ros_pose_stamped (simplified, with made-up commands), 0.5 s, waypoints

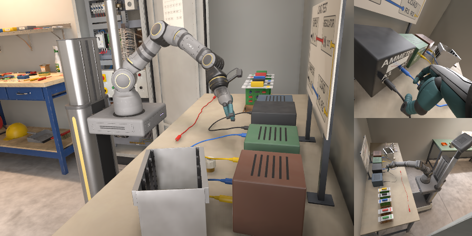R 573 -221 79, 30 4 -95, 14 -99 0, 17, tips 14 19 91, 14 60 92, 6 36 62. Base. Camera 685 -1079 372, -32 90 -31, 95 32 -7
pose: {position: {x: 0.5733, y: -0.2213, z: 0.0794}, orientation: {x: -0.985, y: -0.070, z: -0.154, w: 0.011}}
gripper: {position: 0.0169}
thumb: {thumb_x: 0.0140, thumb_y: 0.0186, thumb_z: 0.0906}
index: {index_x: 0.0141, index_y: 0.0601, index_z: 0.0916}
middle: {middle_x: 0.0055, middle_y: 0.0362, middle_z: 0.0618}
base: {forward: 0.0000, left: 0.0000, turn_left: 0.000}

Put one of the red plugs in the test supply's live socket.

pose: {position: {x: 0.5185, y: -0.0140, z: 0.0689}, orientation: {x: -0.939, y: -0.299, z: -0.158, w: 0.055}}
gripper: {position: 0.0168}
thumb: {thumb_x: 0.0139, thumb_y: 0.0178, thumb_z: 0.0907}
index: {index_x: 0.0142, index_y: 0.0596, index_z: 0.0914}
middle: {middle_x: 0.0052, middle_y: 0.0363, middle_z: 0.0619}
base: {forward: 0.0002, left: -0.0001, turn_left: 0.000}
